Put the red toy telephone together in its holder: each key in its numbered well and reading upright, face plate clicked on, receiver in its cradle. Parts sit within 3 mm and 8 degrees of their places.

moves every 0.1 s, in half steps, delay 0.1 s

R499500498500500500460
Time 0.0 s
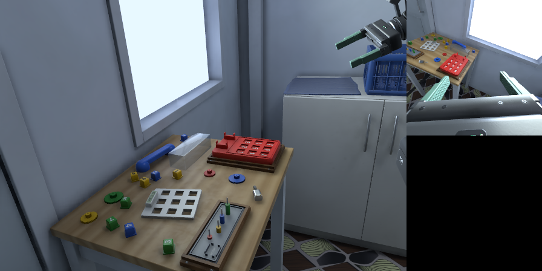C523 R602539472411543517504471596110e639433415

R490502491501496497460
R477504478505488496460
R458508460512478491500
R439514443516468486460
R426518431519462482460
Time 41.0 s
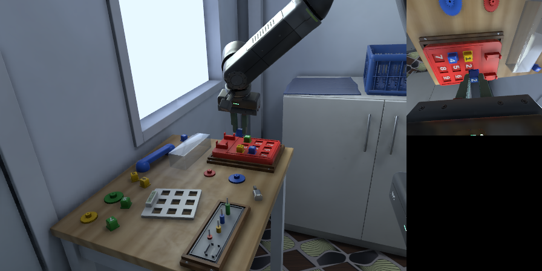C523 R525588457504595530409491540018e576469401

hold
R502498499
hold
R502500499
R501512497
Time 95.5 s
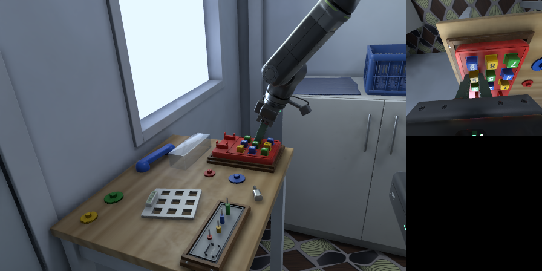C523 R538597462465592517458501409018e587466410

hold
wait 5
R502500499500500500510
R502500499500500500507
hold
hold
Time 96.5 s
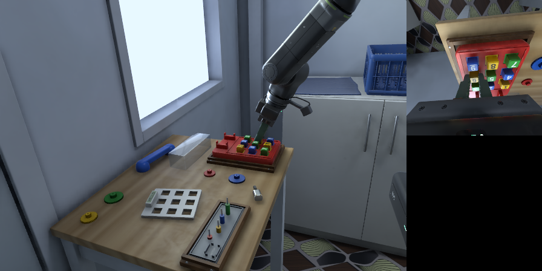C523 R538597462464592517458500409018e588465411

hold
hold
hold
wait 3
R499474496
R492450490500498500540
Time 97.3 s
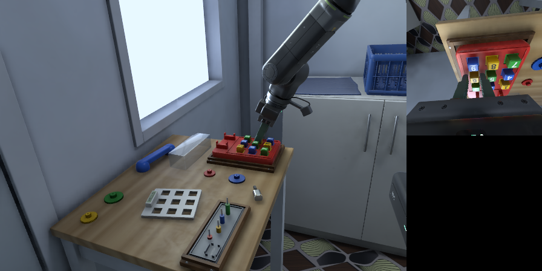C523 R538598462465592517458500409025e588466411

R466446470500496500540
R438462446500494500540
R422478432500492500540
R419492429499492498535
R418498427499490498500
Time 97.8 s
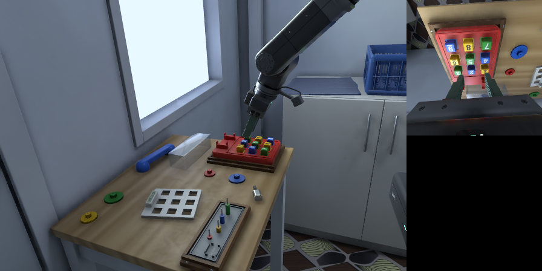C523 R527587452464592515462500408055e590462401

R417500428500490500500
R417498428500490500500
R419498429500490500500
R419498429498490501500
R419498429498490501500
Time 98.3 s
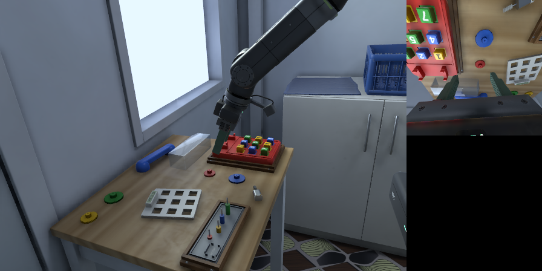C523 R505587433465593512470501405068e580465393

R418500427499490498500
R418500427499490498500
R419500429498492501500
R420502433498492501500
R422512437500490500500
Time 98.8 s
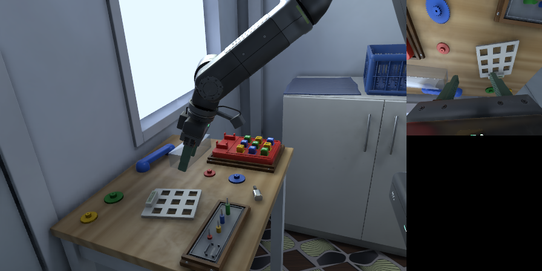C523 R483588414465593508478500403068e568471385

R425524446500492500500
R445532465498494501500
R469532484
R488518496
hold
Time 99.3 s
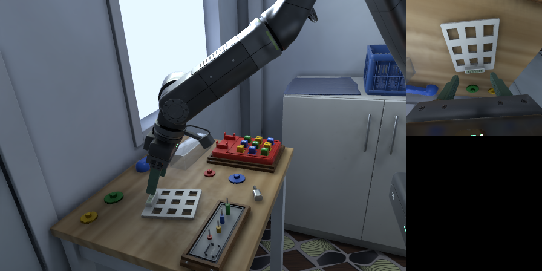C523 R466594402465594506484500401068e557481380

hold
hold
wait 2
R503496503
hold
hold
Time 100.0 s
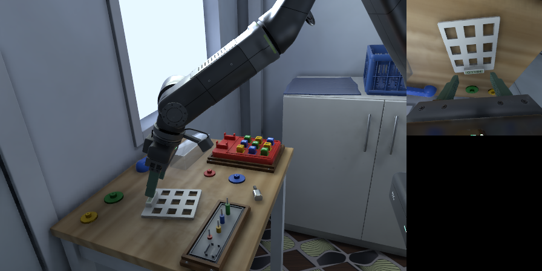C523 R466595402465593505484500401068e556482380

hold
R492520501
R486542503
R484548504
R488538502
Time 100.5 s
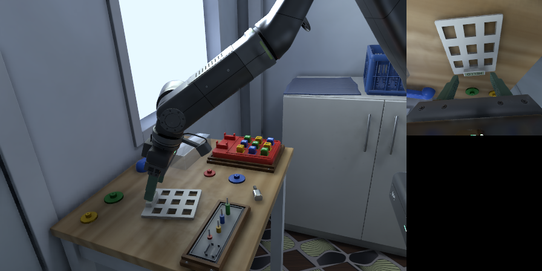C523 R464599402465593505484500401068e553485381

R492520501
R498506501
hold
hold
R502498499500500500479
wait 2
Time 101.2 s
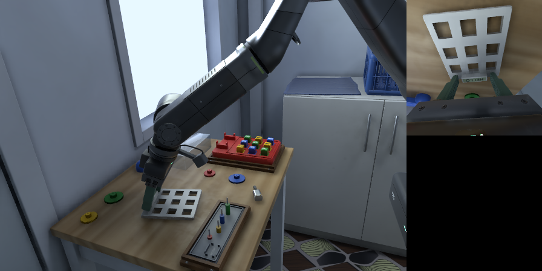C523 R462605402465593505484500401068e550488381

hold
hold
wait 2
R503498501500500500490
hold
hold
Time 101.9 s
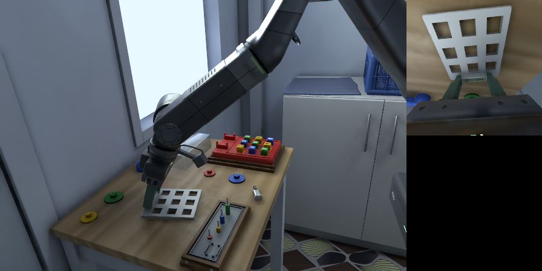C523 R462605402465593505484500401053e550488381

R500470500
R503438503
R519414517501504502500
R538412533500506500500
R558434554500508500500
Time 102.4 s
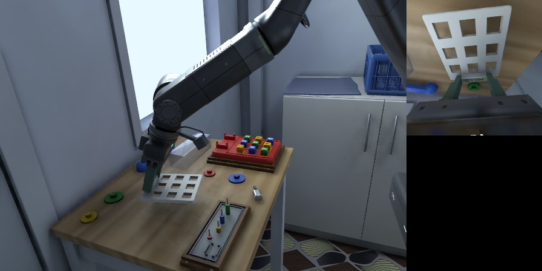C523 R464592405464593506482500402053e555483381

R575464571500510500500
R584486580500512500500
R587494581499512498500
R586498579499512498500
R584498580502510499500
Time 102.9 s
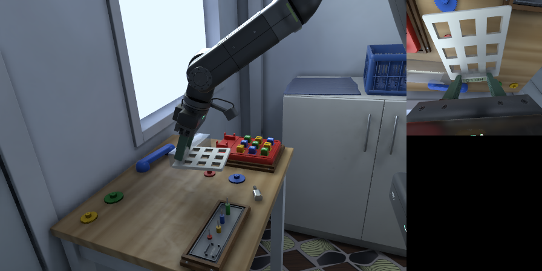C523 R484585424465593509473499404053e569472389

R586498579502510499500
R586498579500512500500
R587500581500512500500
R586500579499510498500
R584502578499510498500
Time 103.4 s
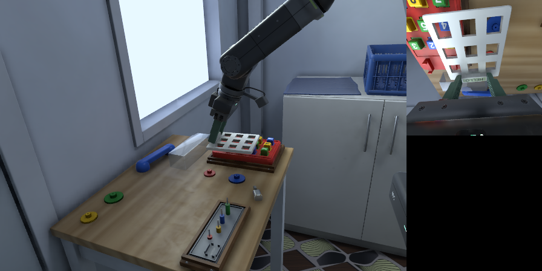C523 R507585446466593513463499407053e579466398

R577508572500510500500
R556520550502506499500
R531528527
R512520510
hold
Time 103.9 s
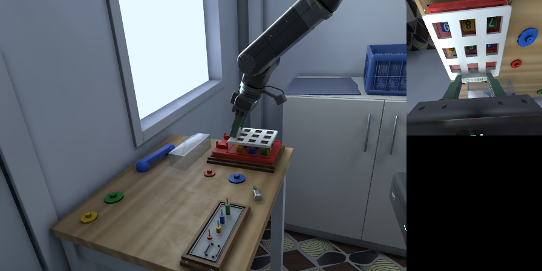C523 R521590460468593514459500409053e584466406

hold
hold
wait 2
R501498497
R501498496
hold
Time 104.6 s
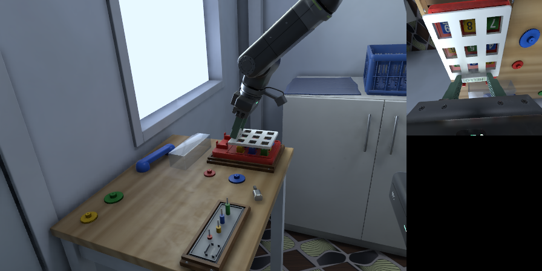C523 R521590460468593515459500409053e584466407

hold
hold
R502504499500502500500
R502510499
R502512499
R502510499
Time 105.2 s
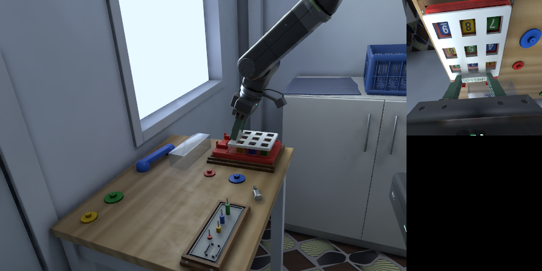C523 R521591460468593515458500409053e583467407

R502510499
R501510497
R501510497
R502510499
R502508499
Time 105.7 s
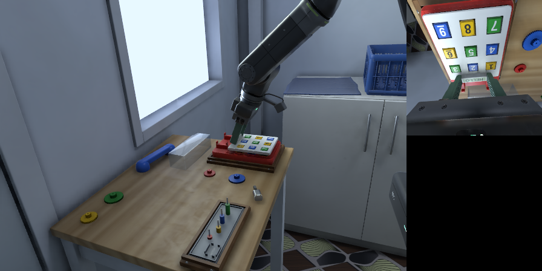C523 R521595460468593515458500409053e581468408

R500506500
hold
hold
hold
R501500497501500502510
R501500497501500502509
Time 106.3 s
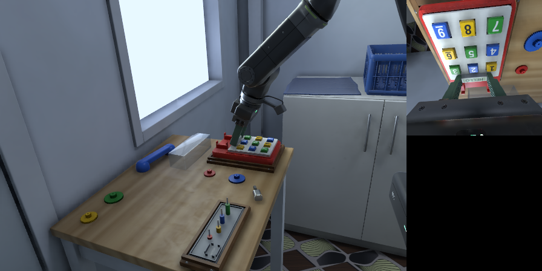C523 R521596460468593515458500409053e580469409

hold
hold
R502498499500500500500
hold
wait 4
R502484499
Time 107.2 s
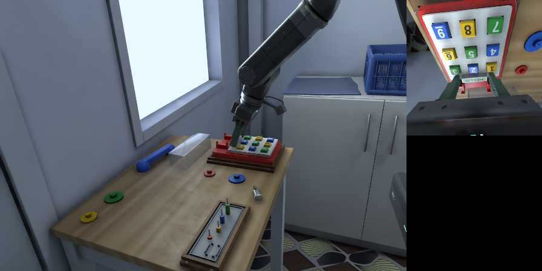C523 R521596460467593515458500409062e580469409

R505472496
R525470487499500496500
R547480477497500491464
R551494475497500491500
R540508481497500492500
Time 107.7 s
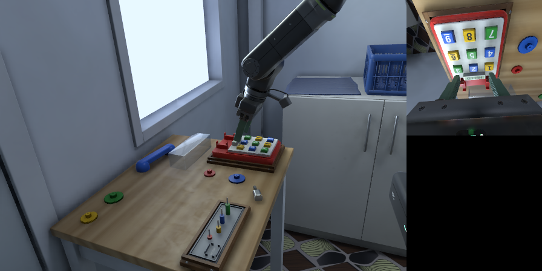C523 R526591458470594514458500409062e585465406

R524510489
hold
hold
hold
hold
hold
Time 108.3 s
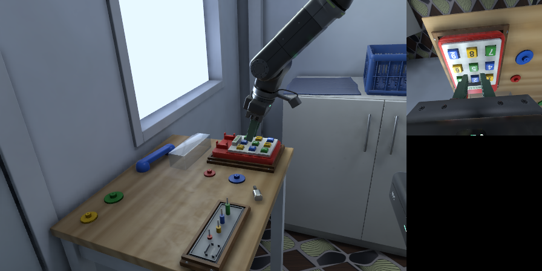C523 R531592455473596513458500409026e587464405

R501506497
R501514497
R501516497
R502514499
R500512500
R500510500
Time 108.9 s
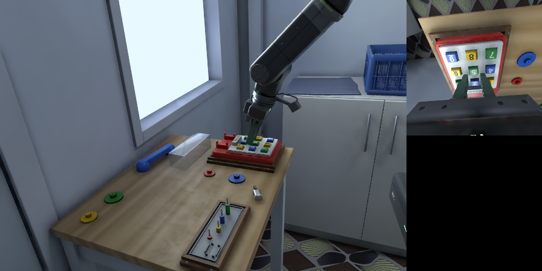C523 R531596455473596513458500409026e584466406

R499510498
R499516498
R500522500
R498526501
R498530501
